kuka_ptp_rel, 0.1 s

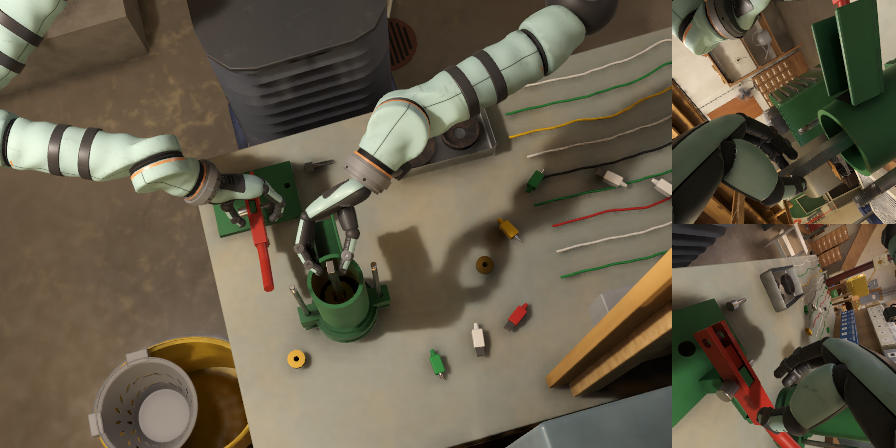R joints 53 69 -62 125 81 -47 -17, 416 -139 97, 34 0 -94, 0 100 0, 35, tips 13 16 104, 20 63 105, 5 63 105. L joints 76 44 -69 106 30 -31 -11, 567 -48 249, 91 -24 -34, 26 97 0, 17, tips 13 -24 104, 20 -54 105, 5 -53 105. Torso joints 244. Base. Camera 879 -21 1303, -33 0 -94, 26 96 -9

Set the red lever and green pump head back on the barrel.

R: GRIP(34.9)
L: PTP_REL {A1 0.02, A2 0.22, A3 0.10, A4 0.48, A5 0.13, A6 -0.34, A7 0.18}
L: GRIP(17.7)
L: SET_thumb({thumb_x 0.0, thumb_y -1.2, thumb_z 0.0})
